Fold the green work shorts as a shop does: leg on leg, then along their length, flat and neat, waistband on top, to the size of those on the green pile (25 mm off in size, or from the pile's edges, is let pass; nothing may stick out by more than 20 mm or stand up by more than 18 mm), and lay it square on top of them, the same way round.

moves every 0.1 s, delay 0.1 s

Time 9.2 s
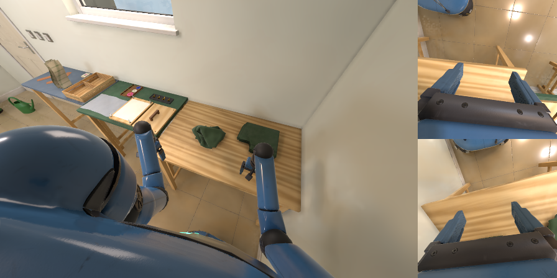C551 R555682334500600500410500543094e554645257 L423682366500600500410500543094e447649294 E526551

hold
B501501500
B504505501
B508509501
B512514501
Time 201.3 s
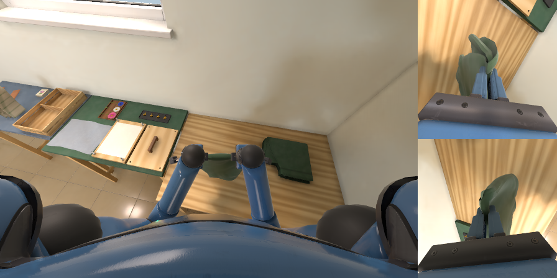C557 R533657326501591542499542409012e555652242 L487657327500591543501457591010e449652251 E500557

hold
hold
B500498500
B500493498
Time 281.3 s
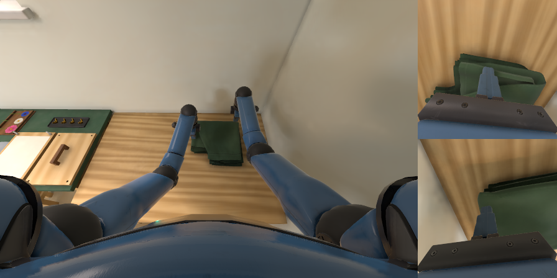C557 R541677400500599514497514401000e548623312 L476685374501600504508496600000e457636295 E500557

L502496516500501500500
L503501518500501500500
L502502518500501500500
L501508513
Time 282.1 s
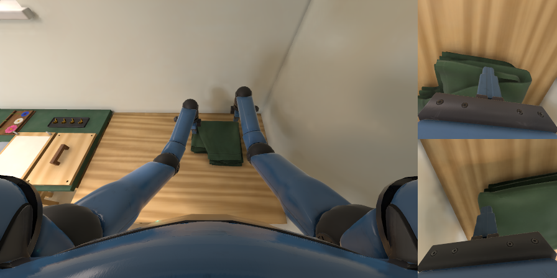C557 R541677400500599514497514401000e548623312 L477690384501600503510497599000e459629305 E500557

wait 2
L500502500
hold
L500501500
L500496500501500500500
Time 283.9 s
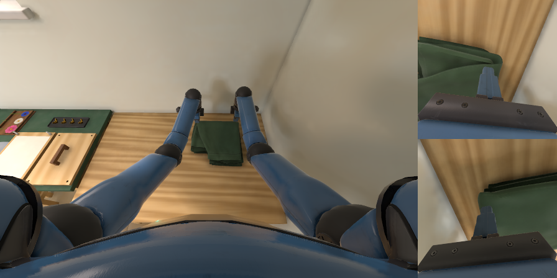C557 R541677400500599514497514401000e548623312 L482677399501599516505484599000e462622311 E500557

hold
L500499500
hold
hold
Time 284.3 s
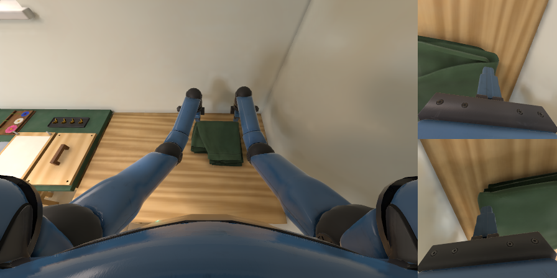C557 R541677400500599514497514401000e548623312 L482677400501598517505482598000e462621312 E500557

hold
R499495492503500499510 L502495492502499500510
R499489483505500499507 L505490483504499500509
R498485474506499500500 L506486474504500500500
R498482470506499500509 L507482470504500500504
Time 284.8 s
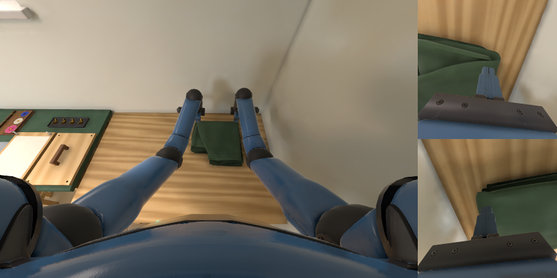C557 R541675396501598517497517402000e548628306 L483675396501598520504480598008e462626306 E500557

R498483467506499500500 L508482467505500499500
R497484466505500500500 L509485466505500499507
R497488467505500500500 L509489467504500500500
R497492467506499500504 L509492467504500500505
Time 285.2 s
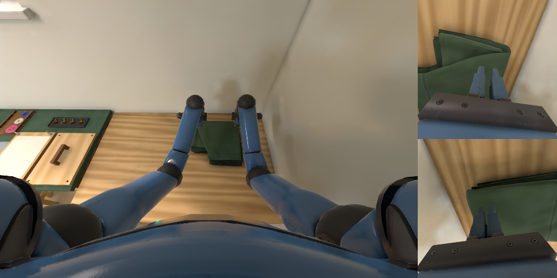C557 R540667383501596527498527404008e548639293 L486667383502596528504472596015e462636294 E500557

R497497467507499500500 L510497467506500500500
R497501467508499500503 L510500467509501500506
R497504465509499500500 L511503466511501500500
R497506463510499500500 L512505465511500499505
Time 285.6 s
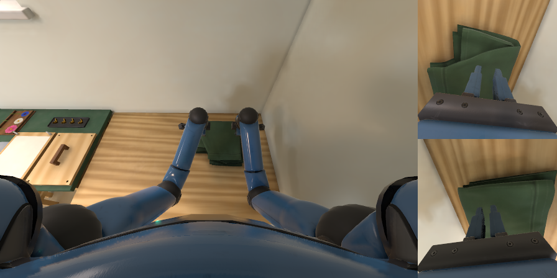C557 R539666368500593537499537407015e549647275 L491665368502593538505462593026e460644279 E500557

R496508463510499500500 L513506465510500499500
R497510464510499500505 L513508465510501499505
R497511467510499500500 L512509467511501499500
R497511471510499500500 L511509469511500499506
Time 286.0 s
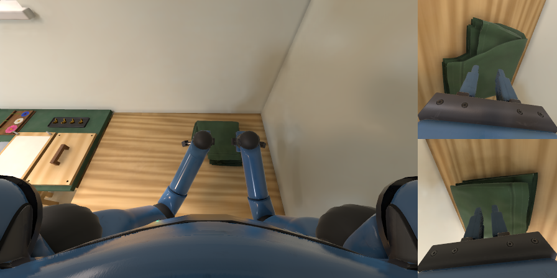C557 R537669352500586551501551414020e552652251 L496668353503585552505448585036e455650260 E500557

R497511476510499500500 L509510472511500499500
R497511481509499500500 L508511475511501500503
R498512486508500501500 L507512479511501500500
R498515489508500501503 L506515481511501499504
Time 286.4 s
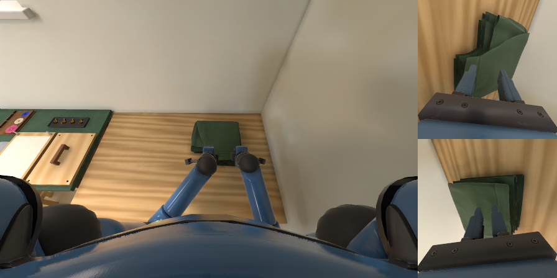C557 R536674341499576564502564424020e559650227 L501673339504573568505432573045e443652244 E500557

R498517491507499500500 L505518481511501499500
R498518492507499500500 L504520482511501499503
R499518493507500500500 L504520485511501499500
R499516494507500500500 L504518487511500499504
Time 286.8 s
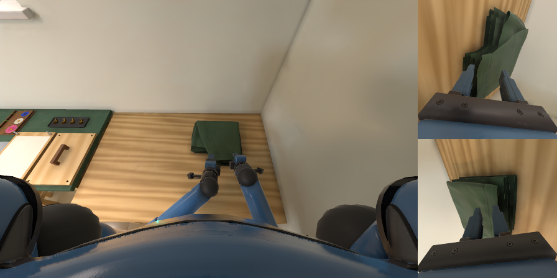C557 R535681337498570572502572430023e563648220 L503680332506562578505422562052e436651238 E500557

R499512496507500500500 L503514490511501499500
R499508498506500500500 L502508495510501499500
R499504502 L501504498506500499500
R500502504501500500500 L500501499
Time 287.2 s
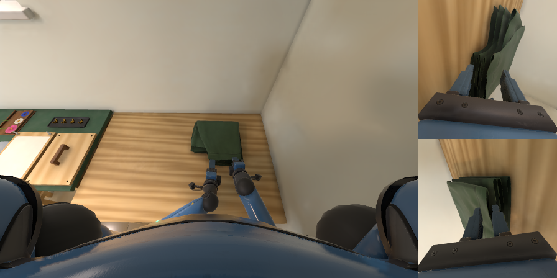C557 R535686335498562578502578438023e566646215 L504686327507549587504413549056e430650237 E500557

R500501507
R500500509
R500500509
R500500508501500500500
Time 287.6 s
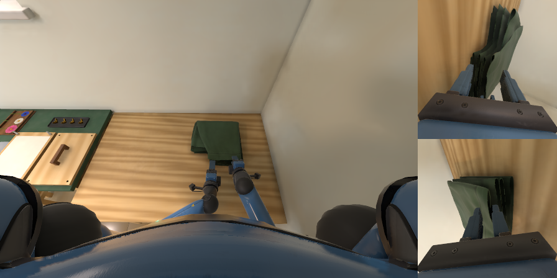C557 R535687338498561579502579439023e565647217 L504686327507547588503412547056e430650237 E500557

R500499507503500500500
R500499505505500501500
R500499504507500501500
R500498503507500500500
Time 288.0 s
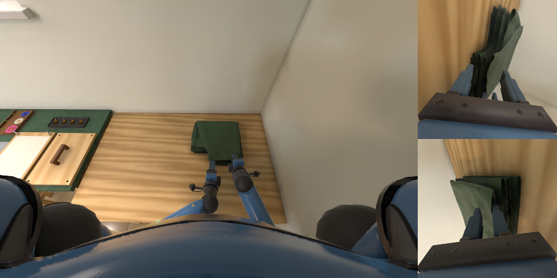C557 R535687341498557582501582443023e564647218 L504686327507547588503412547056e430650237 E500557

R500498503507500500500
R500499502507500500500
hold
R500500500
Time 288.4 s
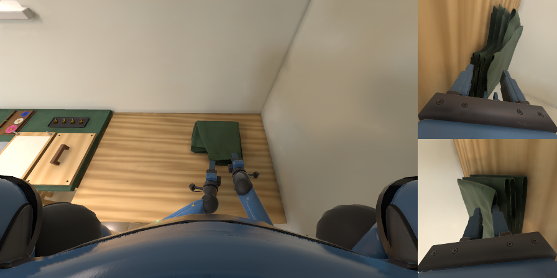C557 R535687342498548587502587452023e565647217 L504686327507547588503412547056e430650237 E500557

hold
hold
R500499500500500500477
hold
R500500500
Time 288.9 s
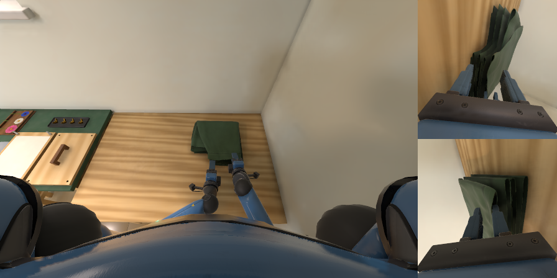C557 R535686342498548588501588452013e565647217 L504686327507547588503412547056e430650237 E500557

hold
hold
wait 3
R500500499
R500500497
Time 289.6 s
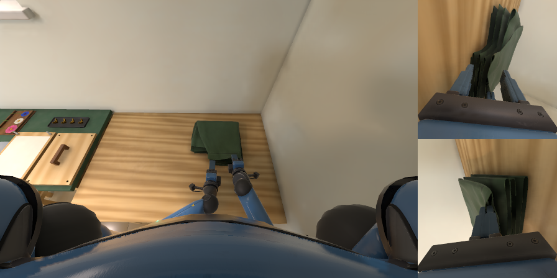C557 R535686342498548588501588452002e565646217 L504686327507547588503412547056e430650237 E500557

R500500495
R500500494
R499500493
R499500492
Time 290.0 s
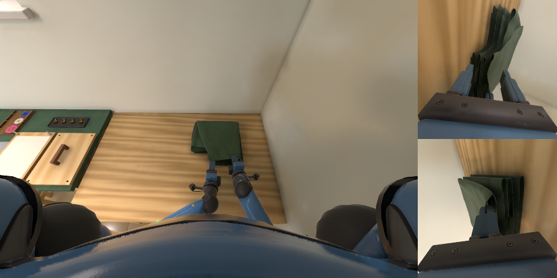C557 R534686340497548588501588452002e566646215 L504686327507547588503412547056e430650237 E500557

R500501491
R500501490
R500500491
R500500491
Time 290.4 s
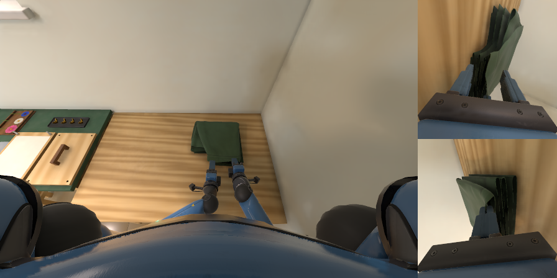C557 R534687336497548588502588452002e568644213 L504686327507547588503412547056e430650237 E500557

R500500492
R500500493
R500500494
R500500494
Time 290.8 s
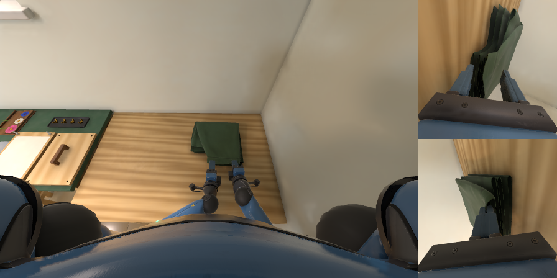C557 R534687333497548588501588452002e570643211 L504686327507547588503412547056e430650237 E500557

R500500496
hold
hold
R500497499
R500494498
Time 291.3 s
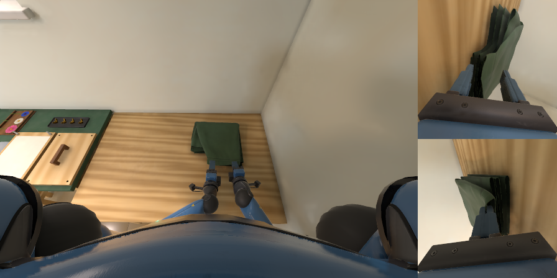C557 R534687332498548588501588452002e571643211 L504686327507547588503412547056e430650237 E500557

R500491498
R501489498
R502489497
R502489497
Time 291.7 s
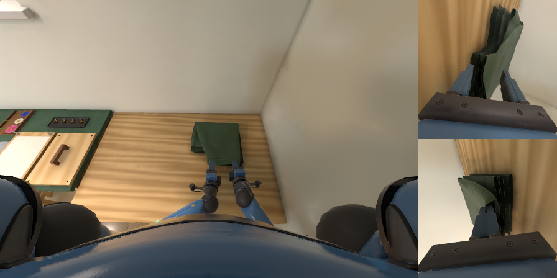C557 R535683331497548588501588452002e572642209 L504686327507547588503412547056e430650237 E500557

R501489497
R501489498
R500491499
R500493499
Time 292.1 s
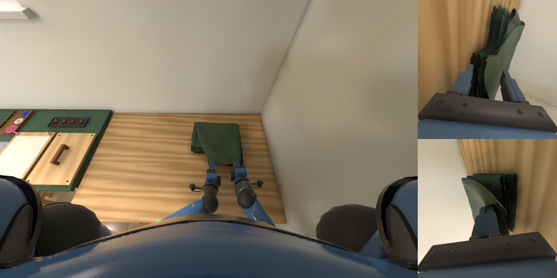C557 R535679330497548588502588452002e573641208 L504686327507547588503412547056e430650237 E500557

hold
R501499499
hold
hold
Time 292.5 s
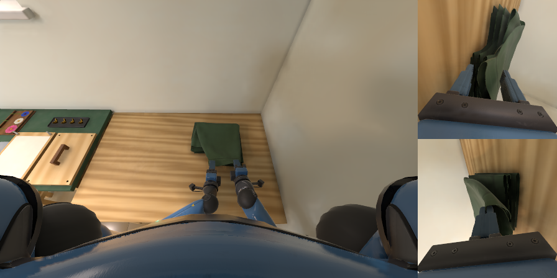C557 R535677330497548588501588452002e573641208 L504686327507547588503412547056e430650237 E500557

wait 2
R500502500
R500505500
R500508500
R500510499
